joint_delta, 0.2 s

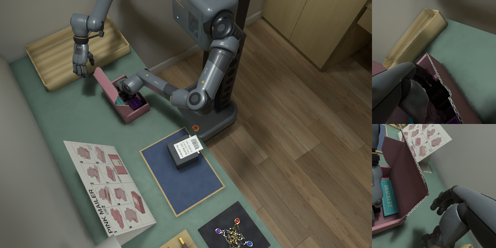R joints 40 62 -41 112 67 -61 11, 593 -168 962, -2 -1 -100, 76 65 -2, 54, tips 17 12 124, 27 82 125, 6 82 125, -16 82 121. L joints 57 43 -82 106 63 -36 -13, 488 -45 806, 14 0 -99, -3 100 0, 50, tips 17 -12 124, 26 -79 125, 6 -79 125, -13 -42 57. Torso joints 665. Base. Camera 685 800 2063, -25 -37 -90, -82 57 -1

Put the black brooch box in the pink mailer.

R500500500500500500500499t500500500i500501500m500500500r499501500 L499500500499498500501503t500502500i500498500m500498500r500501500 B500500500
